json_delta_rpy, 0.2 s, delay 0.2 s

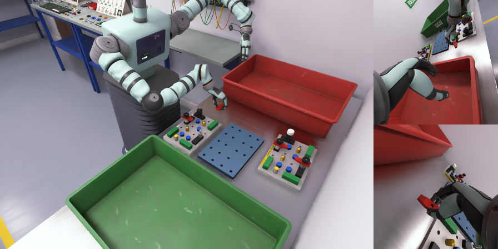R 478 98 67, 2 1 -100, 99 15 2, 17, tips 13 26 104, 20 55 105, 5 56 105. L 424 379 218, 0 0 -100, -67 74 0, 50, tips 13 -8 104, 20 -70 105, 5 -71 105. Base. Camera 978 -692 783, -50 54 -67, 75 66 -3

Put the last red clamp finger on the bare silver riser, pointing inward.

{"right": {"position": {"x": 4.9, "y": -31.3, "z": 10.2}, "rotation": {"roll": 0.0, "pitch": 0.4, "yaw": 13.7}, "grip": 0.00, "index": {"index_x": -0.6, "index_y": -2.4, "index_z": -0.6}, "middle": {"middle_x": -0.1, "middle_y": -4.2, "middle_z": -1.9}}}
